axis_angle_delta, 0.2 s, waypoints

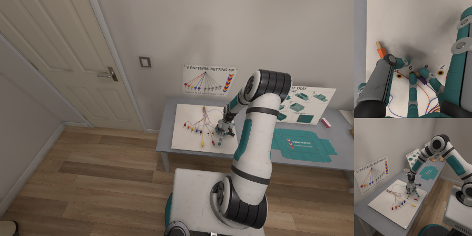R 540 -107 834, -5 -7 -100, 58 81 -8, 29, tips 0 -22 146, 113 -37 129, 14 18 146, -13 18 146, -113 -37 129. Base. Camera 16 194 1704, 58 6 -81, 10 -100 0

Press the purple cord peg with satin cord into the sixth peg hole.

position: 0.1 0.1 -0.1; rotation: -0.11 0.20 -0.97 0.4; gripper: 2.2; thumb: 0.0 0.5 0.0; index: 0.0 0.0 0.0; middle: -0.3 -0.3 0.0; ring: 0.3 -0.3 0.0; little: -0.1 0.0 -0.1
base: 0.0 0.0 0.0
